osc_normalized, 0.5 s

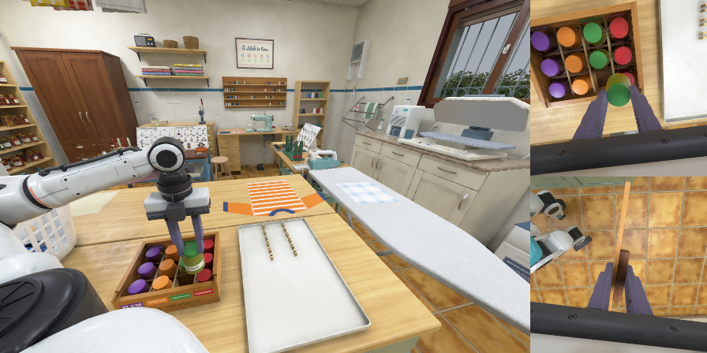R 339 -300 296, 0 0 -100, 73 -69 0, 19. L 236 449 177, 1 0 -100, 84 -55 1, 38. Base. Head 46 25. Camera 134 66 543, 63 65 -42, 72 -70 0

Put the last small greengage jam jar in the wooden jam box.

[0.000, 0.000, 0.000, 0.000, 0.000, 0.000, 1.00, -0.171, 0.107, -0.004, 0.000, 0.000, 0.000, 0.55, 0.000, 0.000, 0.000, 0.000, 0.000]
